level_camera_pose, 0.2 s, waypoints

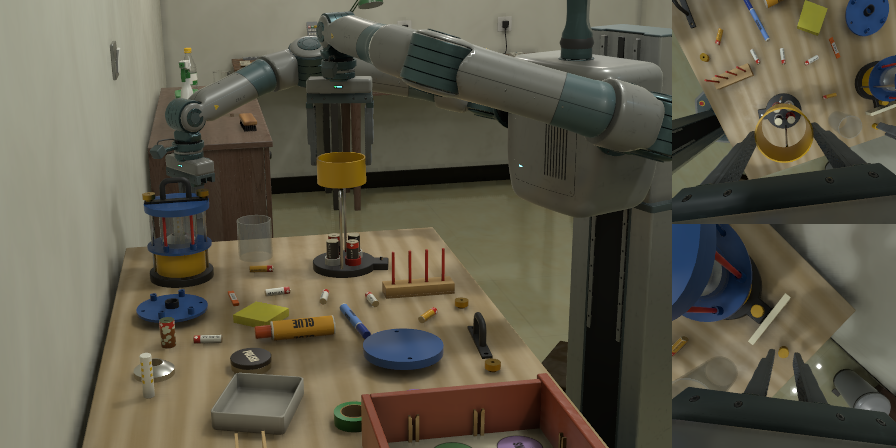R -334 639 2053, 0 100 0, -65 0 76, 34. L -1 452 1916, 0 100 0, -100 0 8, 100. Base. Camera 688, -1 30 96, 100 3 0
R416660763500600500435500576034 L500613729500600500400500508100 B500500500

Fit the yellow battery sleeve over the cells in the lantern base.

L500615729500600500400500508094
